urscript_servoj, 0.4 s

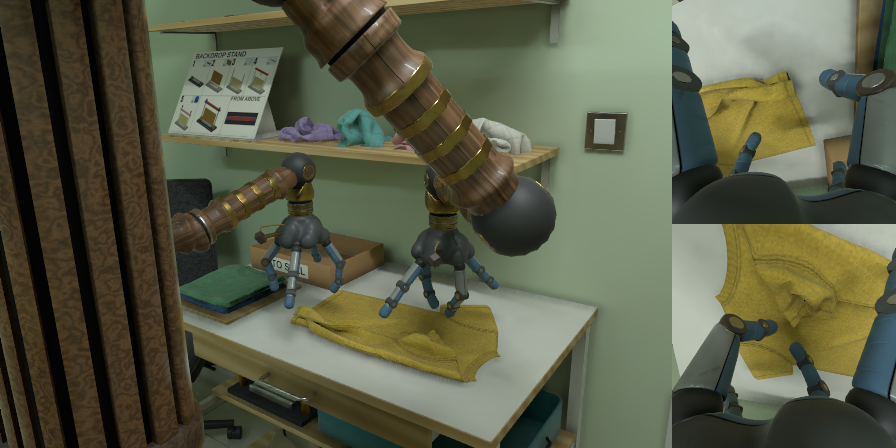R joints 53 42 -95 94 42 -90 -21, 611 -186 88, 0 0 -100, 43 90 0, 33, tips 0 -26 179, 146 0 157, 0 26 179, -146 0 158. L joints -78 3 67 106 -3 -107 -53, 530 139 93, 0 0 -100, -46 89 0, 126, tips 0 76 179, 144 0 159, 0 -70 179, -145 0 157. Torso joints 524. Base. Camera -436 -726 617, 75 59 -28, 61 -79 -4
servoj([0.9258, 0.7302, -1.6634, 1.6479, 0.7274, -1.5638, -0.3598]) # right
rq_move(212) # right
set_thumb([0.000, -0.026, 0.179]) # right
set_index([0.146, 0.000, 0.157]) # right
set_middle([0.000, 0.026, 0.179]) # right
set_ring([-0.146, 0.000, 0.158]) # right
servoj([-1.3562, 0.0460, 1.1681, 1.8508, -0.0440, -1.8624, -0.9224]) # left
rq_move(90) # left
set_thumb([0.000, 0.076, 0.179]) # left
set_index([0.144, 0.000, 0.159]) # left
set_middle([0.000, -0.070, 0.179]) # left
set_ring([-0.145, 0.000, 0.157]) # left
set_torso([0.524])
set_base([0.000, 0.000, 0.0000])

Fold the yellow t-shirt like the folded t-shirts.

servoj([0.9316, 0.7179, -1.6620, 1.6462, 0.7170, -1.5637, -0.3334]) # right
set_thumb([0.000, -0.027, 0.179]) # right
set_middle([0.001, 0.026, 0.179]) # right
set_ring([-0.146, 0.000, 0.157]) # right
servoj([-1.3569, 0.0388, 1.1595, 1.8494, -0.0377, -1.8600, -0.9526]) # left
rq_move(111) # left
set_thumb([0.000, 0.066, 0.179]) # left
set_index([0.146, 0.000, 0.157]) # left
set_middle([0.000, -0.063, 0.179]) # left
set_ring([-0.147, 0.000, 0.157]) # left
set_base([0.000, 0.000, -0.0005])
